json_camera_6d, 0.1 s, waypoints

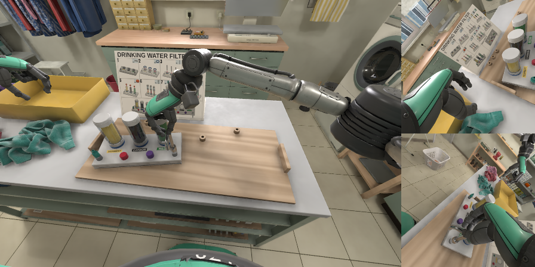R -106 -7 458, 1 67 74, -100 3 -2, 1, tips 15 39 124, 23 54 125, 6 55 125, -10 40 66, -21 39 59. L -544 -136 506, 1 68 73, -61 59 -54, 40, tips 15 -19 124, 23 -74 125, 7 -74 125, -10 -40 66, -22 -39 60. Base. Head 7 45. Camera 1393, -1 -68 -74
{"right": {"position": [-0.106, -0.007, 0.458], "rotation": [0.033, 0.738, -0.674, -0.999, 0.031, -0.016], "gripper": 0.001, "thumb": [0.015, 0.039, 0.124], "index": [0.023, 0.054, 0.125], "middle": [0.006, 0.055, 0.125], "ring": [-0.010, 0.040, 0.066], "little": [-0.021, 0.039, 0.059]}, "left": {"position": [-0.544, -0.136, 0.506], "rotation": [0.794, 0.442, -0.417, -0.608, 0.585, -0.537], "gripper": 0.040, "thumb": [0.015, -0.019, 0.124], "index": [0.023, -0.074, 0.125], "middle": [0.007, -0.074, 0.125], "ring": [-0.010, -0.040, 0.066], "little": [-0.022, -0.039, 0.060]}, "base": [0.000, 0.000, 0.000], "head": [0.125, 0.784]}

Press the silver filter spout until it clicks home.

{"right": {"position": [-0.106, -0.005, 0.460], "rotation": [0.033, 0.738, -0.674, -0.999, 0.031, -0.016], "gripper": 0.001, "thumb": [0.015, 0.042, 0.124], "index": [0.023, 0.051, 0.125], "middle": [0.006, 0.051, 0.125], "ring": [-0.010, 0.041, 0.066], "little": [-0.021, 0.039, 0.059]}, "left": {"position": [-0.544, -0.136, 0.506], "rotation": [0.797, 0.441, -0.413, -0.604, 0.583, -0.543], "gripper": 0.040, "thumb": [0.015, -0.019, 0.124], "index": [0.023, -0.074, 0.125], "middle": [0.006, -0.074, 0.125], "ring": [-0.010, -0.040, 0.066], "little": [-0.021, -0.039, 0.060]}, "base": [0.000, 0.000, 0.000], "head": [0.134, 0.780]}
